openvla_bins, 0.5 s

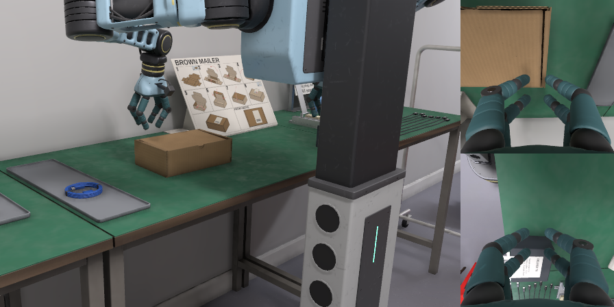R 291 -125 1567, -11 94 32, -75 -29 60, 22, tips 19 -19 131, 19 19 131, -19 19 131, -19 -19 131. L -223 -88 1367, -14 91 39, -74 17 -66, 22, tips 18 19 132, 19 -19 131, -19 -18 131, -19 19 131. Base. Camera 426, 3 -96 -27

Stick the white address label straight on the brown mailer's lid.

200 140 122 187 128 188 51 128 128 128 128 128 128 128 128 128 128 128 128 128 128 127 128 128 128 51 128 128 128 128 128 128 128 128 128 128 128 128 128 128 128
